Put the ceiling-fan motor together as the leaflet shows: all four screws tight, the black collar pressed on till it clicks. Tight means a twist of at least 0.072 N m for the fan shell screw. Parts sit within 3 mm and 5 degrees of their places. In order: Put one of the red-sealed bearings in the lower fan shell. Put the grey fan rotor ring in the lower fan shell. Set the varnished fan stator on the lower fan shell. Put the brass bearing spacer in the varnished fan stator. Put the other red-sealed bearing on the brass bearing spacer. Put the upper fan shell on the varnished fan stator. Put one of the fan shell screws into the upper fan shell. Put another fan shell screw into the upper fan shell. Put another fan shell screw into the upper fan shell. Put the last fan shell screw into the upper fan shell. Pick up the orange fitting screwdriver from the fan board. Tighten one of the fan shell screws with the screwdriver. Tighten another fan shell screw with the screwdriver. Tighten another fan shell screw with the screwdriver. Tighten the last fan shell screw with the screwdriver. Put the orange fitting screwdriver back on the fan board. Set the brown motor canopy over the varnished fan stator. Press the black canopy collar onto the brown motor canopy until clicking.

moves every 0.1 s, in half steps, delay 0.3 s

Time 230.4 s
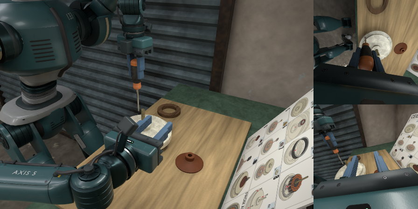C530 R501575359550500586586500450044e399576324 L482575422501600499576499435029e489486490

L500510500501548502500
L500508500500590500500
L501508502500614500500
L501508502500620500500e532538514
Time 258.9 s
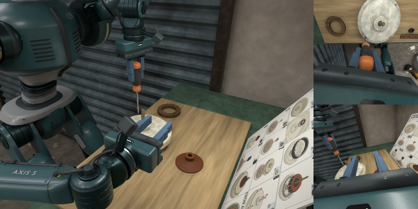C530 R501575360550500586586500450044e399575324 L482577422499600500412499452029e500501493

L504506500500608500500
L504506500500610500500e513524502
L504506500499602498500
L503506501499566498500
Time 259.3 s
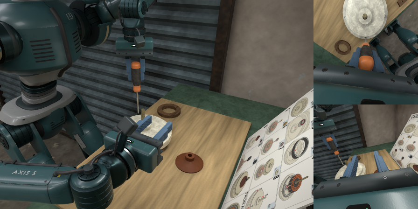C530 R501575360550500586586500450044e399576324 L482577422499600501401499517029e503506493

L502506499499528498500
hold
hold
L503506498499534498500
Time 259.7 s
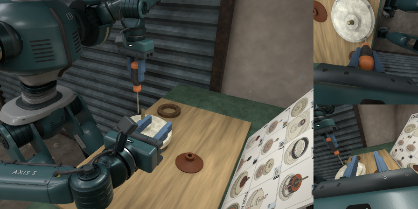C530 R501575360550500586586500450044e399576324 L482577422499600501421499561029e505509493

L503506498499568498500
L504506500499586498500e507516500
L504506500499582498500
L502506499499554498500
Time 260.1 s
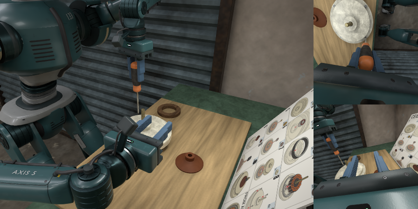C530 R501575360550500586586500450044e399576324 L482577422499600501436499577029e505510493

L502506499
hold
hold
L502504499499498498500
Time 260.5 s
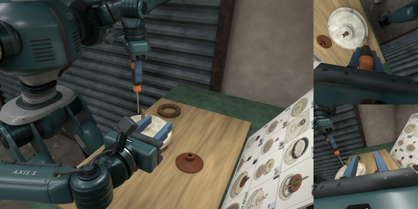C530 R501575359550500586586500450044e399575324 L482577422499600501468499595029e506512493

L502502499499490498500
L502492499
L502478499499488498500
L502466499499456498500
L497462499498418501500e482464506
